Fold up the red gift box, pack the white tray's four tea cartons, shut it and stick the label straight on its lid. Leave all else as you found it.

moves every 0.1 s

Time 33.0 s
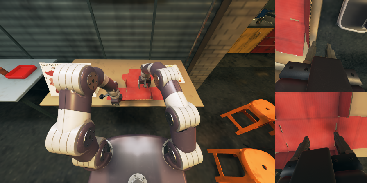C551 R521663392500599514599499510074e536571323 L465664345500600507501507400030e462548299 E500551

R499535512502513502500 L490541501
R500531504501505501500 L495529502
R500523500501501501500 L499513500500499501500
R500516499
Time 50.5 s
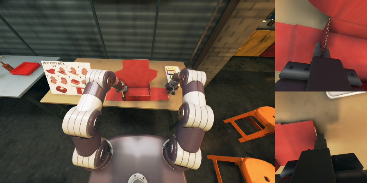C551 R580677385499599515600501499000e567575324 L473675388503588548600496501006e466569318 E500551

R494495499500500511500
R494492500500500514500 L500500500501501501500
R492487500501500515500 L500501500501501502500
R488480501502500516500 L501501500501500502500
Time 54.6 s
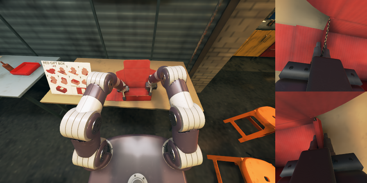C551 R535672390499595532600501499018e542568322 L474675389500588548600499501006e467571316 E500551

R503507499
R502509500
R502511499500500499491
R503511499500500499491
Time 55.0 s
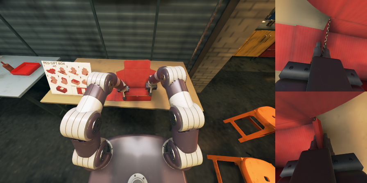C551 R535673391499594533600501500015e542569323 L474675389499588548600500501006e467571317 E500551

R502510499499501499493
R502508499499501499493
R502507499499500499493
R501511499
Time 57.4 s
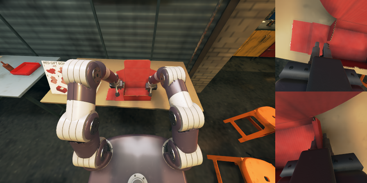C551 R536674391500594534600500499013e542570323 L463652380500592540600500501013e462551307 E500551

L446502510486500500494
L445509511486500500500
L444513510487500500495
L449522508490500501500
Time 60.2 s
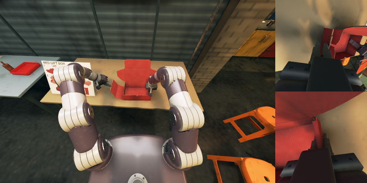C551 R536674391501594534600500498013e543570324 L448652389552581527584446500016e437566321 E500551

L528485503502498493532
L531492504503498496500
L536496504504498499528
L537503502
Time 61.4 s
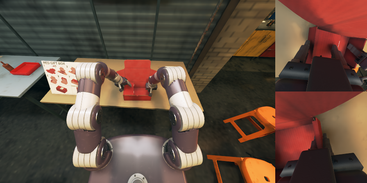C551 R536674391500594534600500499013e542570323 L480660391531589532594467501066e459562321 E500551

L499508499500501525493
L497512500500501524500
L495515501501500521493
L494517501501499513500
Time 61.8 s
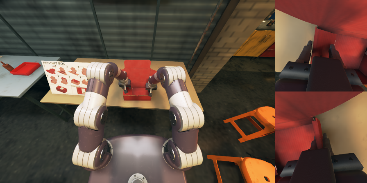C551 R536674391500594534600500499013e542570323 L479666391502595533600498500052e469563322 E500551

L493518501500499505489
L492519500
L494518499500500501500
L496510500
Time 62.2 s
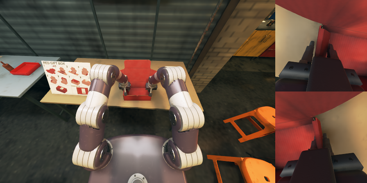C551 R536674391500594534600500499013e542569323 L477673391500595532600500500042e469567325 E500551

L498503500
hold
hold
hold
L496498500500500500497
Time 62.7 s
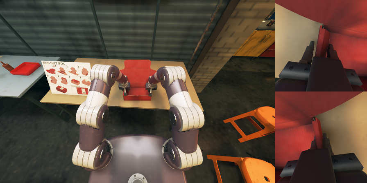C551 R536674391500594534600500499013e542570323 L477673391500595532600500500040e469568325 E500551

L493497500500500500483
L492495500
L492496499500500501490
L493497500
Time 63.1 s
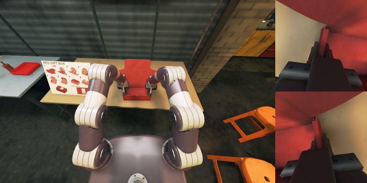C551 R535674391499594534600501499013e542569323 L475672390501595533600499500019e468567325 E500551

L496500500500500501497
L496503500
L496506500
L497508500
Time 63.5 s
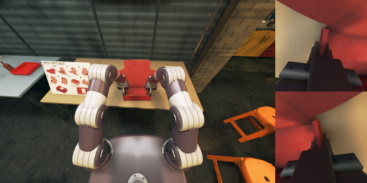C551 R535674391500594534600500499013e542570324 L475673391502594533600498500018e467567325 E500551

L497511500500500502491
L496511500499500502491
L498510500499500501493
L498509500499500501493
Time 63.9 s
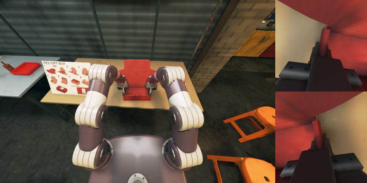C551 R535674391500594534600500499013e542570324 L474673391501594533600499500013e468568326 E500551

L498507500499500501493
L498511500
L498516500
L499521500
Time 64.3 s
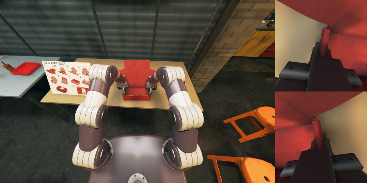C551 R535674392500594534600500499013e542570325 L474673392500594533600500500013e468568326 E500551

L499525500
L498525500
L498524500
hold
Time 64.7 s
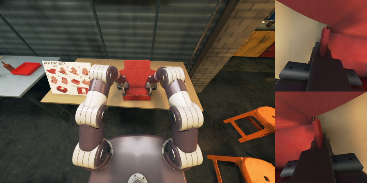C551 R535674392500594534600500499013e542570325 L474674392500594534600500500013e468569327 E500551

hold
R500502503500500500500 L500502503500500500500
hold
hold
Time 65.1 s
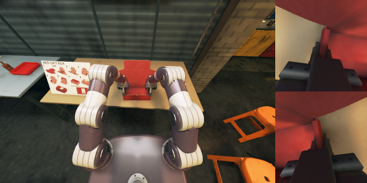C551 R535674391501594534600500499013e542570323 L474673391500594534600500500013e468568325 E500551

hold
hold
L500499499
hold
hold
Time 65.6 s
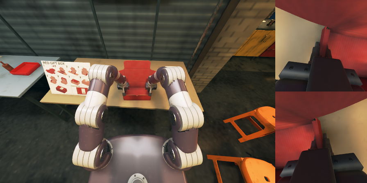C551 R535674391500594534600500499013e542570323 L474674391500594534600500500013e468568325 E500551

hold
L500499499500500500519
hold
hold
hold
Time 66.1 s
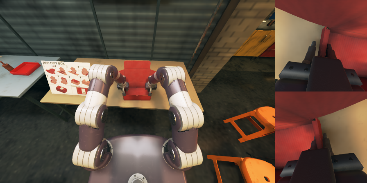C551 R535674391500594534600500499013e542570323 L474674391500594534600500500032e468568325 E500551

L500493498
L500476497
L500460495
L500454494
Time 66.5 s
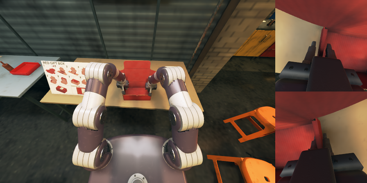C551 R535674391500594534600500499013e542570323 L474664390500594534600500500032e467562320 E500551

L495455494
L482463490502500500500
L470469489505500500493
L463474493506501500500
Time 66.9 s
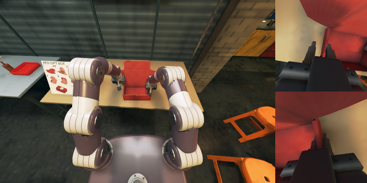C551 R535674391500594534600500499013e542570323 L467648386500593538600500500025e462551310 E500551

L461478499506504500485
L463484505507510499500
L468489509508515499491
L477493509508514500500
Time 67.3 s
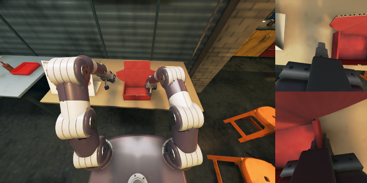C551 R535674391500594534600500499013e542570323 L451641388508588547599498486000e453548306 E500551

L488495505506511501500
L496497502
hold
L501500499500500500500
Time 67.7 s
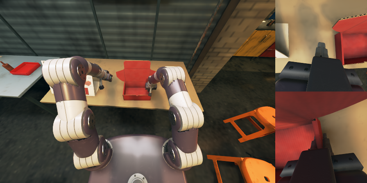C551 R535674391500594534600500499013e542570323 L448639390512585550597500476000e451549306 E500551

hold
hold
hold
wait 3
L504499513
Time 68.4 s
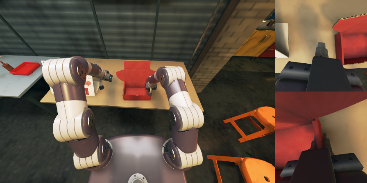C551 R535674391500594534600500499013e542570323 L448639390512585550597500476000e451549305 E500551

L508499528
L509500535
L509499532
L513498517
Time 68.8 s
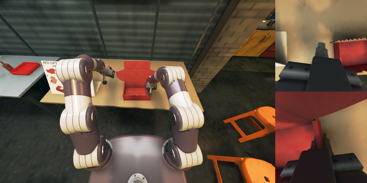C551 R535674391500594534600500499013e542570323 L451640403512586550597500476000e452555314 E500551

L516498499
L514499480
L512499467
L519499465500501500500
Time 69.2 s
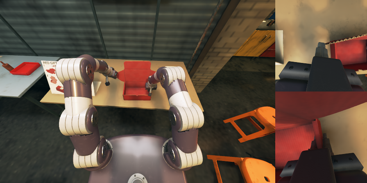C551 R536674391500594534600500499013e542570323 L457639397512585551597500477000e455551310 E500551

L527500470
L534501480
L538501489
L537500498
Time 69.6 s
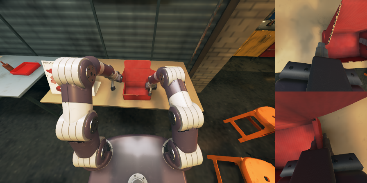C551 R536674391501594534600500498013e542570324 L470639388512585551597501476000e460547304 E500551

L534500505
L529499518
L525499531
L518500541
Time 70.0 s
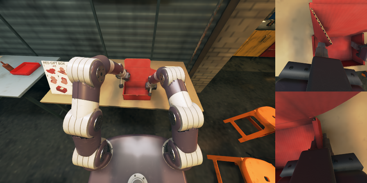C551 R535674391501594534600500498013e542570323 L482639395512586550597501476000e466551309 E500551

L511500543
L505499528
hold
hold
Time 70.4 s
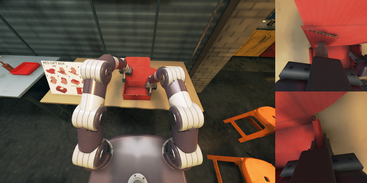C551 R535674391501594534600500497013e542570323 L485640407512586550597500476000e468558317 E500551

hold
hold
hold
hold
L499499497
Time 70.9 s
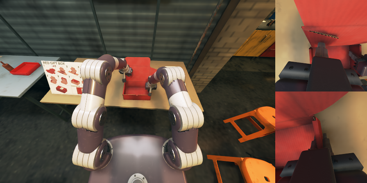C551 R535674391501594534600500497013e542570323 L485639407512586550597500476000e468557317 E500551

L494499480
L488500461
L480499454
L473500455499499500510
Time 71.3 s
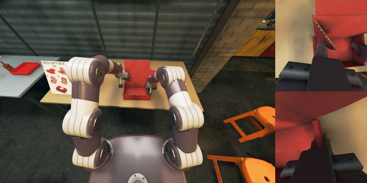C551 R535674391501594534600500498013e542570323 L479639391513585551597500476000e465550308 E500551

L467502459495497500509
L468505463491495501522
L484509468485491502500
L501513473481487502522
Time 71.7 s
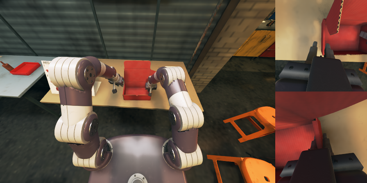C551 R535674391501594534600500499013e542570324 L470642377507592539599498486038e461545301 E500551

L508524477481486503500
L510534482484488503500
L507534489491493502500
L502527495497498501496
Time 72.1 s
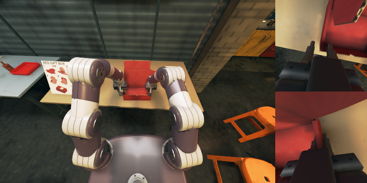C551 R535674391501594534600500499013e542570323 L473655371500598521600500500037e465550308 E500551

R500502499499500500500 L500519498
L500514499500500500494
L500508499
R500502499499500500519 L500502500501500500471
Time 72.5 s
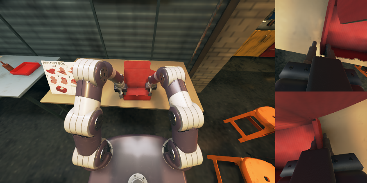C551 R535674391500594534600500499013e542570323 L473661371500598521600500500016e466553311 E500551

hold
R501501499
hold
R500495498 L500499498
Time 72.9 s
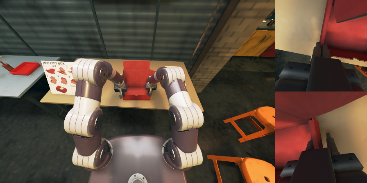C551 R535675391501594533600500499032e542570323 L473661370500598522600500500009e466553311 E500551

R500478497 L500499498500500500500
R499460496
R499452494 L500499499
R502453494500500500500
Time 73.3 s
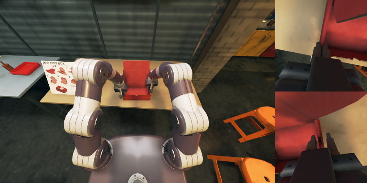C551 R535661389500594534600500499032e543562317 L473661370500598521600500500008e466553311 E500551

R514459493502500500500
R528467492504500500493
R537473495506499500500
R539477499506497500485
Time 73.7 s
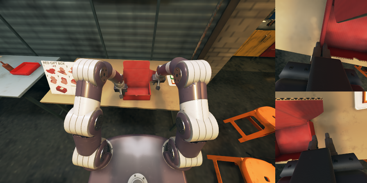C551 R547645387500591541600500500011e549552308 L473661370500598522600500500008e466553311 E500551

R538482504507491501500
R535487508509486501490
R526491509508486500500
R515494507506488500500
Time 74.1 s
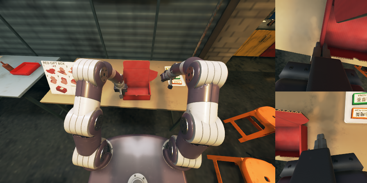C551 R560640390491587549599501516000e557550304 L473661370500598522600500500008e466553311 E500551

R506497503503492500500
hold
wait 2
R500499499
hold
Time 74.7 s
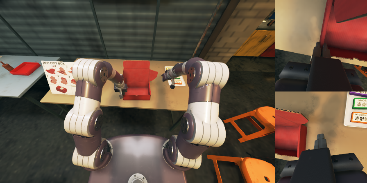C551 R561640391488586550597500523000e559551305 L473661370500598522600500500008e466553311 E500551

L499499499
R500499498
L499499499
hold
hold
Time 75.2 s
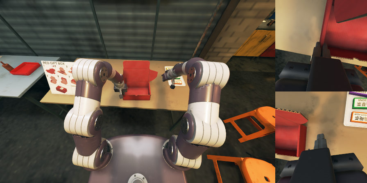C551 R561640391488586550597500523000e559551304 L473661370500598522600500500008e466553311 E500551

R494499515
R487499530
R484500536
R484500533501499500500
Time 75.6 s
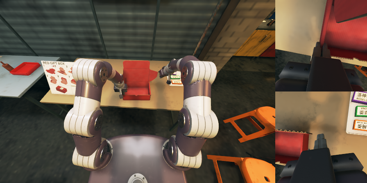C551 R557640403488586550597500524000e557556312 L473661370500598522600500500008e466553311 E500551

R484499518
R483498500
R485497480
R487499465
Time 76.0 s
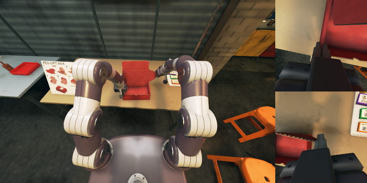C551 R551639403488585551597500524000e554556312 L472661370499598521600500502009e466553311 E500551

R482500464
R474501470 L501499499
R467501479499500500500
R463500488
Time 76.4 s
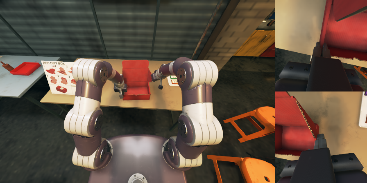C551 R539639390488585551597500524000e550550304 L472661370499598521600501502009e466553311 E500551

R464500497
R467500505
R471500517
R476500530
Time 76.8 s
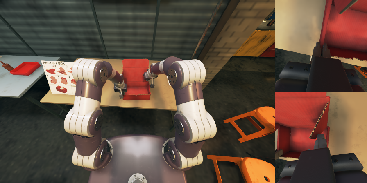C551 R526639395488586550597500524000e544552307 L472661370499598521600500502009e466553311 E500551

R483500541
R490499543
R496499527
R499498509
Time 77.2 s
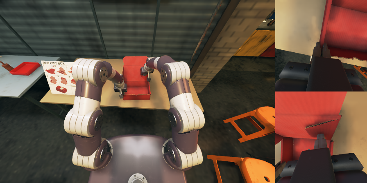C551 R522640409488586550597500524000e541561317 L473661370500598521600500502009e466553311 E500551

hold
hold
hold
hold
hold
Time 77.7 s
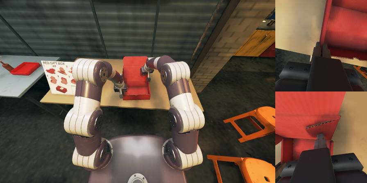C551 R522639409488585550597500524000e541561318 L472661370500598521600500502009e466553311 E500551

R502500496
R507500477
R514499458
R522494451
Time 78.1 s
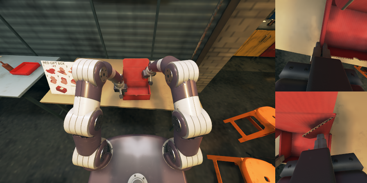C551 R526639397487585551597500524000e543555311 L473661370500598521600500501009e466553311 E500551

R529490454500500499510
R532480465500497497506
R530470476500494495509
R516468488501488490500
